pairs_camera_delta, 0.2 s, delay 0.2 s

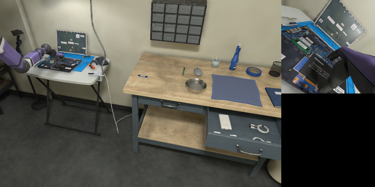R -731 -277 1877, 5 77 63, 28 -62 74, 79, tips 15 0 122, 23 95 122, 6 95 123, -9 32 78, -18 32 70. Base. Camera 1042, 0 -79 -61

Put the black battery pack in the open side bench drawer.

position x=-2 y=+4 z=-1 rotation rx=-1.0 ry=-0.3 rz=+0.4 grip=-12 thumb thumb_x=+0 thumb_y=+5 thumb_z=+1 index index_x=+0 index_y=-7 index_z=+1 middle middle_x=+0 middle_y=-5 middle_z=+0 ring ring_x=+0 ring_y=+0 ring_z=-1 little little_x=+1 little_y=+0 little_z=+0
